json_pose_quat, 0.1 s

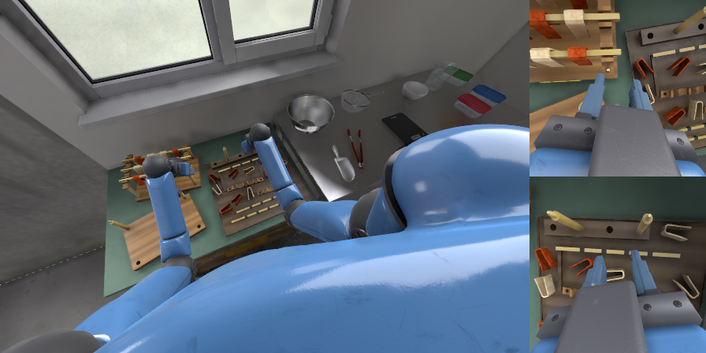R 631 -164 147, 46 11 -88, 23 -97 0, 39. L 593 131 180, 45 -14 -88, -34 -94 -2, 39. Base. Camera 92 -26 827, 47 -19 -86, -38 -92 0
{"right": {"position": [0.631, -0.164, 0.147], "rotation": [0.030, -0.963, -0.112, -0.242], "gripper": 0.039}, "left": {"position": [0.593, 0.131, 0.180], "rotation": [0.033, 0.955, -0.168, 0.242], "gripper": 0.039}, "base": [0.000, 0.000, 0.000]}

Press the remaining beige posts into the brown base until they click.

{"right": {"position": [0.663, -0.195, 0.140], "rotation": [0.027, -0.963, -0.109, -0.245]}, "left": {"position": [0.618, 0.084, 0.180], "rotation": [0.035, 0.953, -0.176, 0.243]}}
